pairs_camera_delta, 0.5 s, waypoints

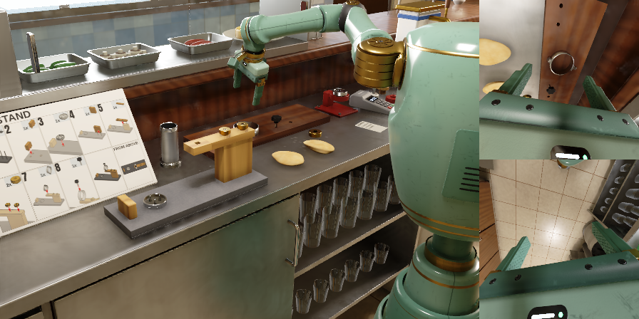R 952 -233 1365, -1 90 43, -92 -17 35, 110. L 21 -205 1501, -13 74 66, -57 -60 56, 91. Base. Camera 1557, 1 -90 -43

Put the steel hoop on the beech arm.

R: position x=+0 y=+0 z=+0 | L: position x=+0 y=+33 z=+93 rotation rx=+14.9 ry=-40.3 rz=-37.4 grip=+13 | base forward=+0 left=+0 turn_left=+0.0
